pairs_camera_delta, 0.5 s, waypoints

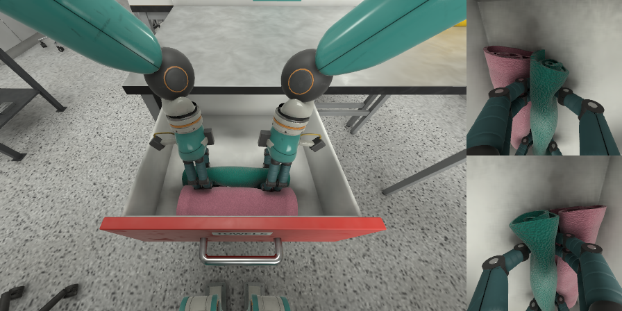R 85 57 399, -10 75 66, 0 66 -75, 22, tips 0 -22 145, 12 17 146, -12 18 147. L -68 53 400, 11 75 66, 0 -66 75, 18, tips 0 19 145, 12 -16 147, -12 -16 147. Base. Head 0 56. Camera 1027, 0 -56 -83

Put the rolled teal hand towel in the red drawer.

R: position x=+0 y=+13 z=-9 rotation rx=-0.1 ry=+0.0 rz=+0.0 grip=-2 thumb thumb_x=+0 thumb_y=+1 thumb_z=+0 index index_x=+0 index_y=-1 index_z=-1 middle middle_x=+0 middle_y=-1 middle_z=+0 | L: position x=+0 y=+13 z=-9 rotation rx=-0.2 ry=+0.0 rz=+0.0 grip=-1 thumb thumb_x=+0 thumb_y=-1 thumb_z=+0 index index_x=+0 index_y=+1 index_z=+0 middle middle_x=+0 middle_y=+1 middle_z=+0 | base forward=+0 left=+0 turn_left=+0.0 | head pan=+0.1 tilt=-0.1
